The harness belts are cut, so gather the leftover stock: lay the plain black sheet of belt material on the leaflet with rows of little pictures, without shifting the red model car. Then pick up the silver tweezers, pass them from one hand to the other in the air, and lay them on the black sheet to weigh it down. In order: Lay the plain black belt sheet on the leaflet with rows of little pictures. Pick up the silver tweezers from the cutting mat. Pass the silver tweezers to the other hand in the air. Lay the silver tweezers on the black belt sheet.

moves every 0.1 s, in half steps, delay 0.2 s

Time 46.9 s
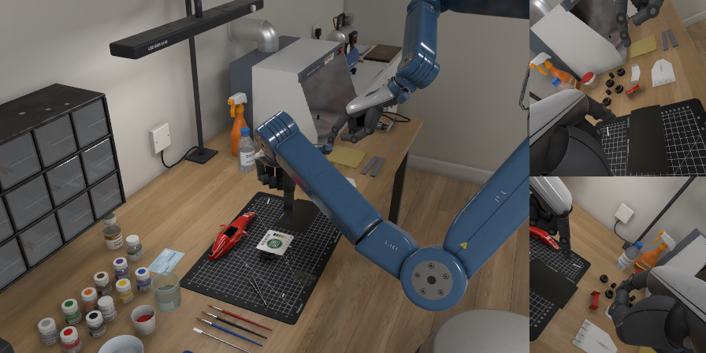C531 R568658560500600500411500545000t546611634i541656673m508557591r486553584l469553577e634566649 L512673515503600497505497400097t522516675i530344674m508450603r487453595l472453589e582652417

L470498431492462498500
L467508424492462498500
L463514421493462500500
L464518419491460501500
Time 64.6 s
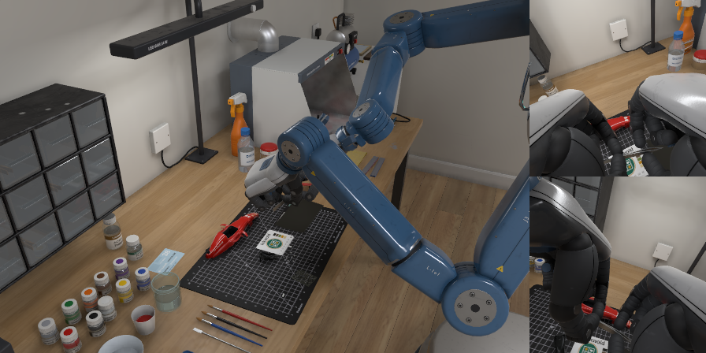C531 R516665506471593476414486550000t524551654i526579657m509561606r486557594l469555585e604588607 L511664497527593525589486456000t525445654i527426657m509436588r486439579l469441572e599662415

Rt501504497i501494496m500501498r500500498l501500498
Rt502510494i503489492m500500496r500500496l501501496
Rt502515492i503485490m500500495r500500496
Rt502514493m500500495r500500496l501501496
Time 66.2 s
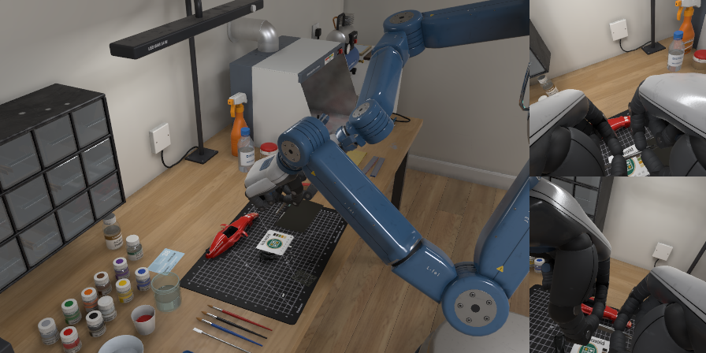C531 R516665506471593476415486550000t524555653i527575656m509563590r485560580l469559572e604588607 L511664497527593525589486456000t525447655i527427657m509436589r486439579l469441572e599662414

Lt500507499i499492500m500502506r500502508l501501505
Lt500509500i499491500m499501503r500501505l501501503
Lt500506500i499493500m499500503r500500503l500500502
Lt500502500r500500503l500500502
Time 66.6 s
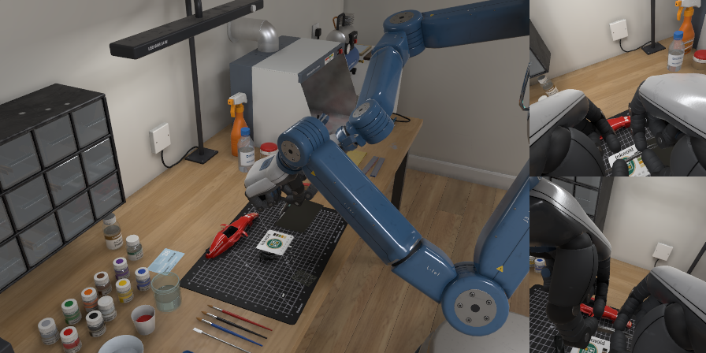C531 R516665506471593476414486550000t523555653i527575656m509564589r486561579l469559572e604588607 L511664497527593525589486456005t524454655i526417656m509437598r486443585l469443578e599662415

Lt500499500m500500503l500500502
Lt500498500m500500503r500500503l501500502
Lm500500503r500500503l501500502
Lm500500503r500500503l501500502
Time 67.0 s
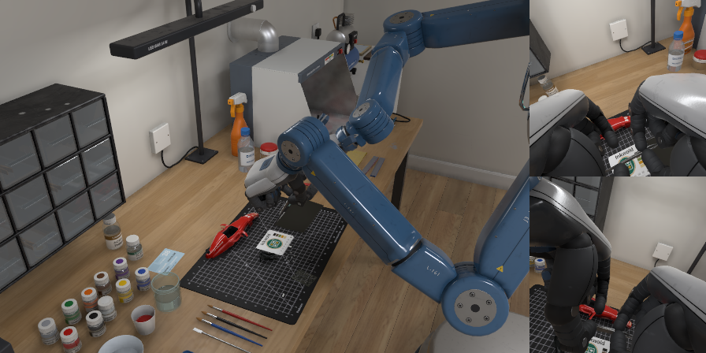C531 R516665506471593476414486550000t523555653i527575656m509564589r486561579l469559572e604588607 L511664497527593525589486456014t524459655i525410657m509437601r486442590l469443580e599662415

Ll500500502
Lm500500502l500501502
hold
L502490499l501501501
L498480497
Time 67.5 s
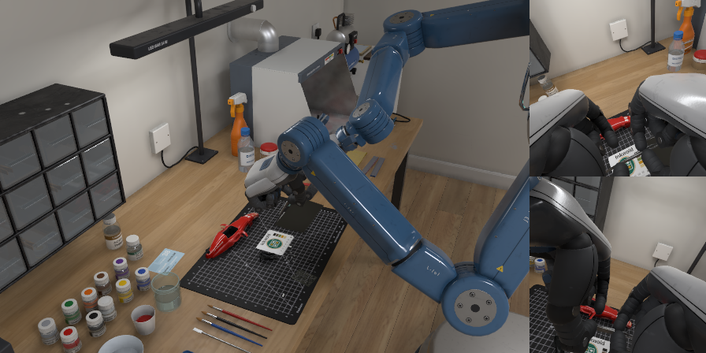C531 R516665506471593476414486550000t523555653i527575656m509564589r486561579l469559572e604588607 L511664497527593525589486456012t524457655i525409657m509438604r486442593l469444583e599662415

L493470493
L492466491
R504500507 L492464484
R507504515499498498500 L490466478
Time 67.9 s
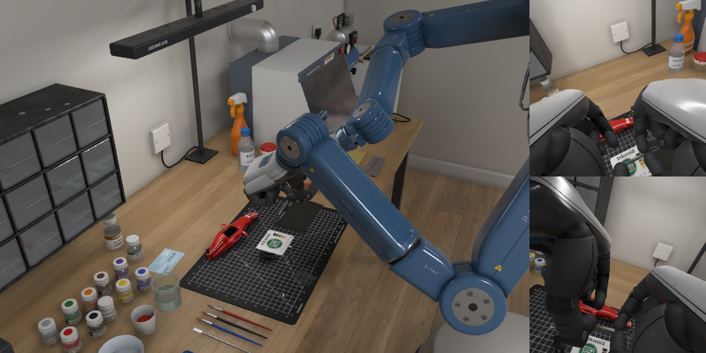C531 R516665506471593476414486550000t523555653i527575656m509564589r486561579l469559572e604588607 L510661496527593525589486456012t524457655i525409657m509438605r486442594l470445585e597661414

R510508527 L488470463
R512510537498498497500 L485472448
R514514548497498495500t505514493i502486492 L480470429e484482472
R519518555496496493500 L477468417
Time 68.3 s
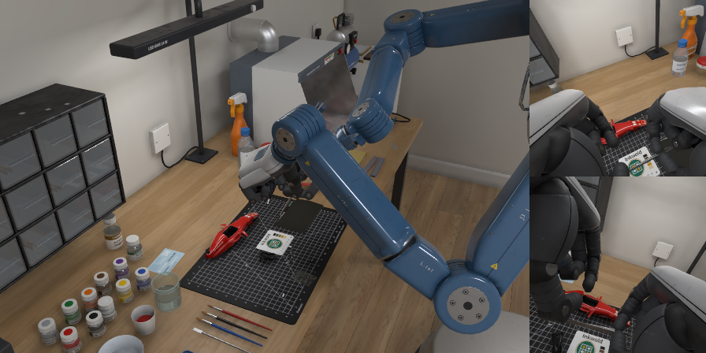C531 R517666508472593476414487549000t523555653i527575656m509564589r486561579l469559572e605588609 L507655492527593525589486456012t524457655i525409657m509438605r486442594l470445585e593658412

R521524562496494493500 L476468411
R521526570494494494500i494487492 L474466412
R524526573493496493500t505516492i494487492 L477468420
R524526573495496492500 L480472429e482462447
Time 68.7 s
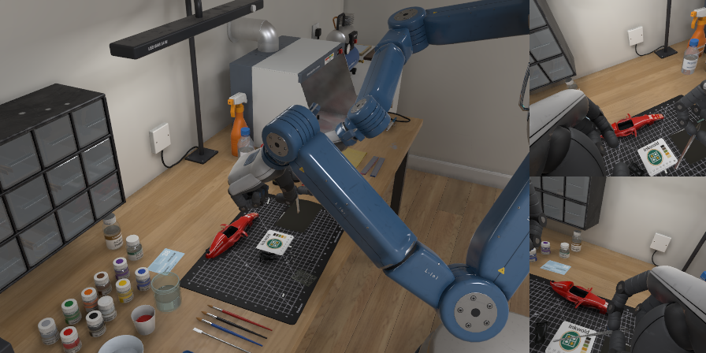C531 R520671518476593473412491547000t524555654i536572655m509564589r486561579l469559572e610588619 L503649475527593525589487456012t524457655i525409657m509438605r486442594l470445585e592654405

R521526562496496493500 L485476443e485458440
R517528551497496495500t506515492i502486491 L489482457e488466455
R515530538 L494488473
R511534528499498498500
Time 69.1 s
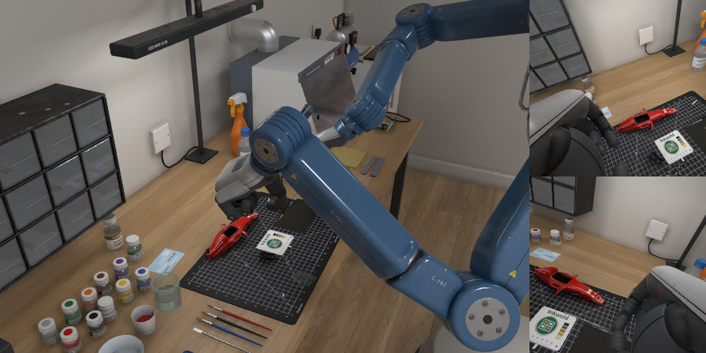C531 R524677532482593469411497545000t523556654i527574657m509564589r486561579l469559572e619588630 L498643461527593525588486455012t524457655i525409657m509438605r486442594l470445585e590648394

R510538520
R508540512
R507536507500500500500i499485491
R506530506t504511494i499489493
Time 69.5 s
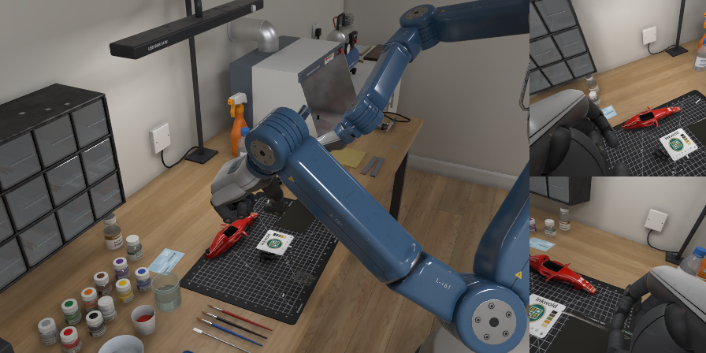C531 R526684538484593468410500543000t526556654i530573657m509564589r486561579l469559572e623591634 L497642457527593525589486455012t524457655i525409657m509438605r486442594l470445585e590646391

R505522504t503506497i498493496m500500499r500501499
Ri498494496
hold
Rt502507496i500496498m500500501
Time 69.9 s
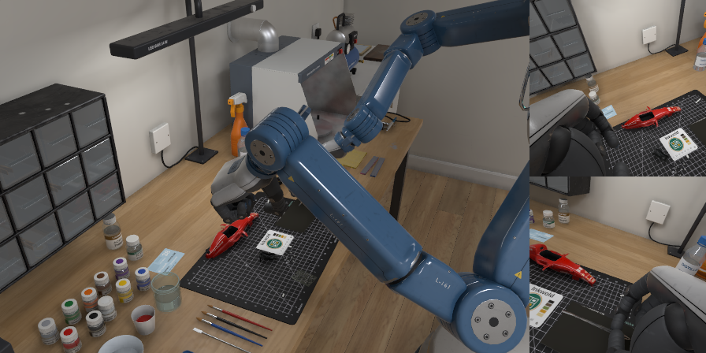C531 R527690540485593468410500543000t526556654i530573657m509564589r486561579l469559572e625595634 L497642457527593525589486455012t524457655i525409657m509438605r486442594l470445585e590646391

hold
R503498501
R503502501507500496500
R502508499515500493500
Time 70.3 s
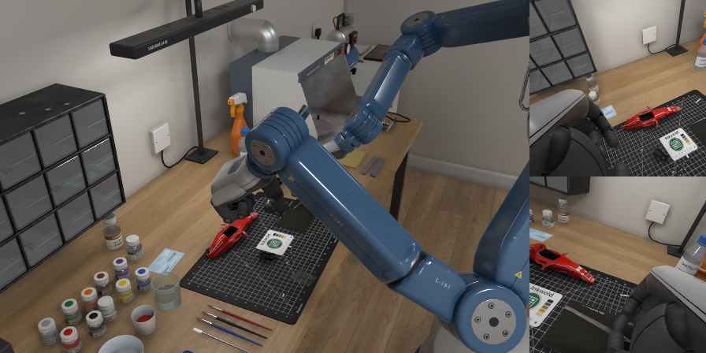C531 R527691540484593468410500543000t526555655i527573656m509564589r486562579l469559572e625595634 L497642457527593525589486455012t524457655i525409657m509438605r486442594l470445585e590646391

R498512497521500491500t502508496i501495498
R499518498524500489500t502507496i501496498
R501516497521500489500t502508496
R502514499518500491500t501507496
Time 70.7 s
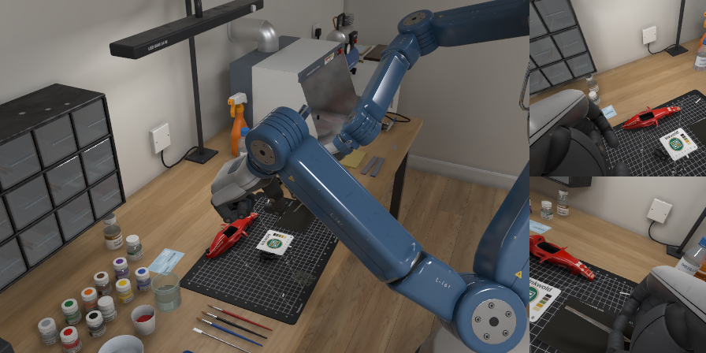C531 R527693540487596474410500543000t526555655i527573656m509564589r486562579l469559572e620594630 L497642457527593525589486456012t524457655i525409657m509438605r486442594l470445585e590646391

R503512501513500494500
R503512501
R501510502
R502508499
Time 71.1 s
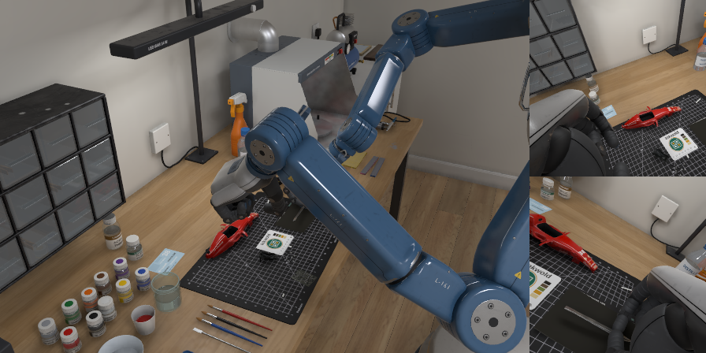C531 R526697540494599488410500543000t527555655i527573656m509564589r486562579l469559572e615592623 L497642457527593525588486455012t524457655i525409657m509438605r486442594l470445585e589646391

R503504501
hold
R501498502
hold
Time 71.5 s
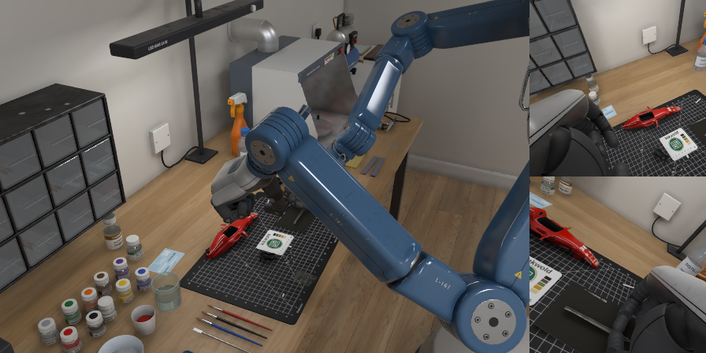C531 R526699540495599489410500543000t527555655i527573656m509564589r486562579l469559572e614593622 L497642457527593525589486456012t524457655i525409657m509438605r486442594l470445585e590646391

hold
R503498501
R503500501
hold
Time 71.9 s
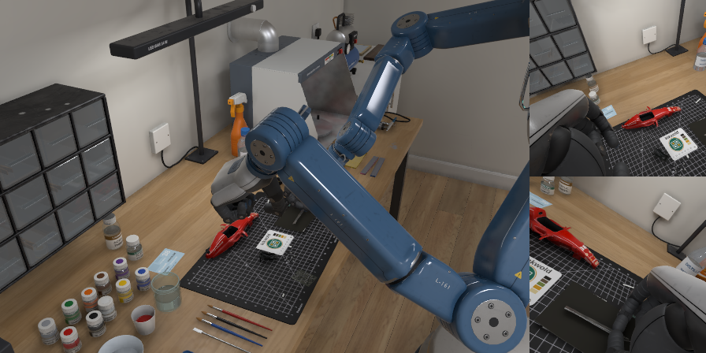C531 R526699540494599489410500543000t526555655i527573656m509564589r486562579l469559572e614593622 L497642457527593525589486456012t524457655i525409657m509438605r486442594l470445585e590646391

hold
Rt501509495i501495498
Rt500506497i500497499
R503498501t500502499i500499500
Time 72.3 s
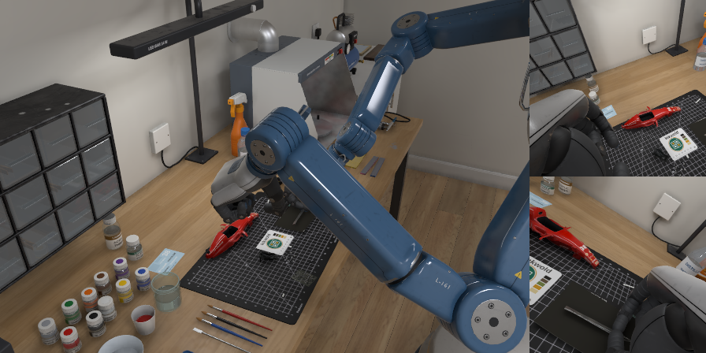C531 R526699540494599489410500543000t527555654i527573656m509564589r486562579l469559572e614593622 L497642457527593525589486455012t524457655i525409657m509438605r486442594l470445585e590646391

R503496501t500499500i500501500
R503494501
Rt500499500i500501500
Rt500499500i500501500
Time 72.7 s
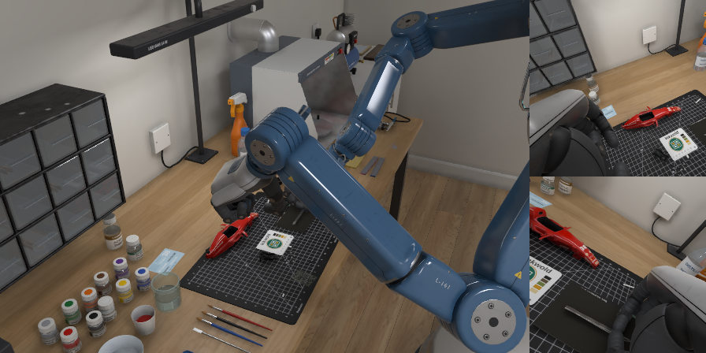C531 R526699540494599489410500543000t526555655i527573656m509564589r486562579l469559572e614593622 L497642457527593525589486455012t524457655i525409657m509438605r486442594l470445585e590646391

Rt500497500i499503500
Rt500492500i499510500m500499505r500498503l501498503
Rt499488500i498515500m500496506r500498505l500498505
Rt498492499i498513500m500498511r500497510l501497508
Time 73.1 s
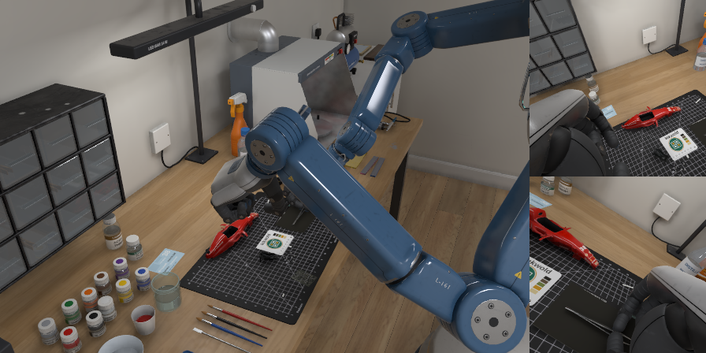C531 R526699540494599489410500543000t526552655i527576656m509564589r486562579l469559572e614593622 L497642457527593525589486455012t524457655i525409657m509438605r486442594l470445585e590646391

Rt499498499i499505500m500499510r500499506l501498507
Rt499502500i500499501m500501508r500500505l500500504
R503490501m500500503r500500503l500500502
R504476502m500500502r500500503l501500503
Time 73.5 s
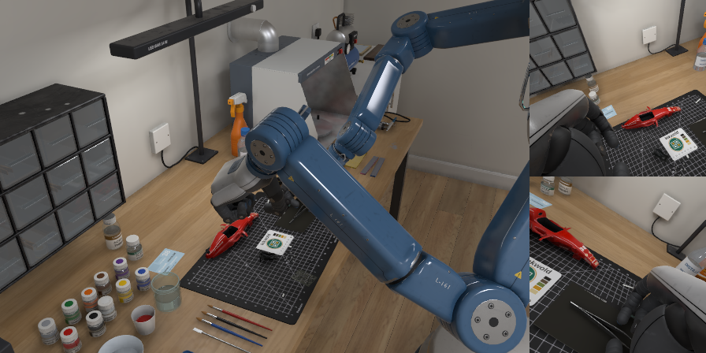C531 R526699540494599489410500543012t525542654i525591656m509561601r486558588l469556580e614593622 L497642457527593525589486455012t524457655i525409657m509438605r486442594l470445585e590646391

R506462506l501500502
R507454507r500499502l501500502
R511454510
R518452512
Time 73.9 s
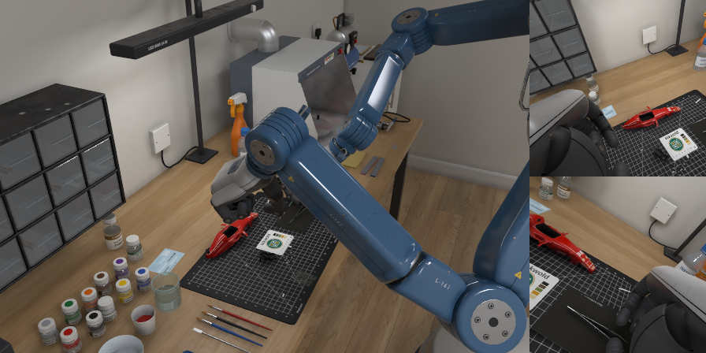C531 R527695541494599489410500543010t524544655i525589657m509561604r486559592l470556583e614591623 L497642457527593525588486455012t524457655i525409657m509438605r486442594l470445585e590646391

R530450521r500499501
R545444528
R559436540m500501501
R569430544
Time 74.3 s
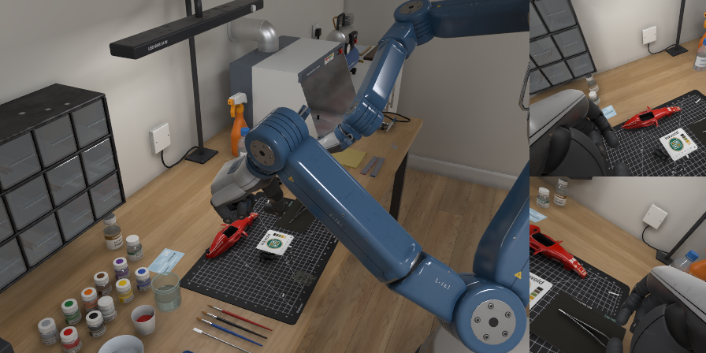C531 R531684544494599489410499543009t524545655i525589657m509561605r486557594l470556584e616585628 L497642457527593525588486455012t524457655i525409657m509438605r486442594l470445585e590646391

R573426546501500497500
R573426546
R566432543e550448551
R558440538e546448544
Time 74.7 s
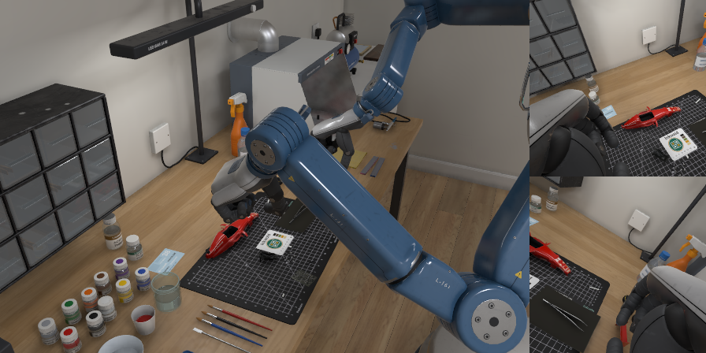C531 R544670553493599489410499544010t524544655i525589657m509562605r486557594l470556584e625576641 L497642457527593525589486455012t524457655i525409657m509438605r486442594l470445585e590646391

R547452529
R536464522
R523476514
R513490508
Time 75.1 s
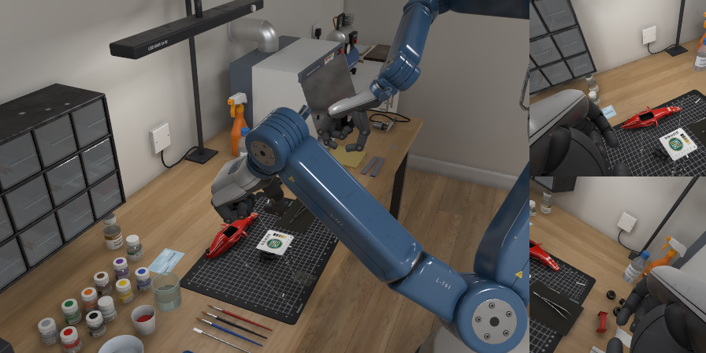C531 R555659560493599489410499544010t524544655i525589657m509562606r486557594l470556584e635567650 L497642457527593525588486455012t524457655i525409657m509438605r486442594l470445585e590646391

hold
hold
hold
hold
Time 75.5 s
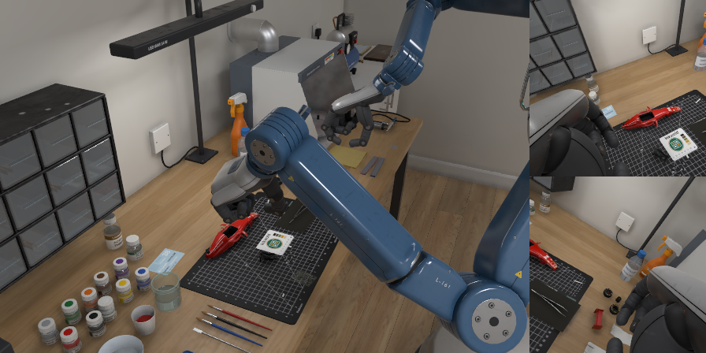C531 R557657562494599489410500544010t524544655i525589657m509562606r486557594l470556584e638564652 L497642457527593525588486455012t524457655i525409657m509438605r486442594l470445585e589646391

hold
hold
hold
hold
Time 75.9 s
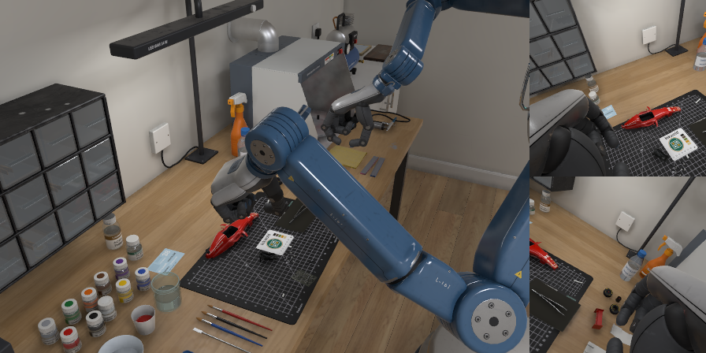C531 R557657562495599489410500544010t524544655i525589657m509562606r486557594l470556584e638564652 L497642457527593525588486455012t524457655i525409657m509438605r486442594l470445585e589646391

hold
hold
hold
hold
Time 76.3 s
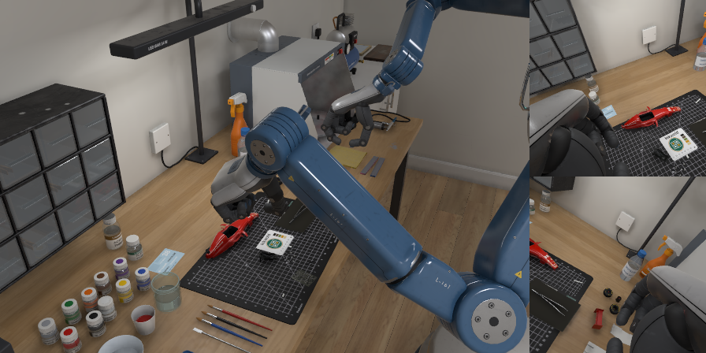C531 R557657562495599489410500544010t524544655i525589657m509562606r486557594l470556584e638564652 L497642457527593525588486455012t524457655i525409657m509438605r486442594l470445585e589646391

done
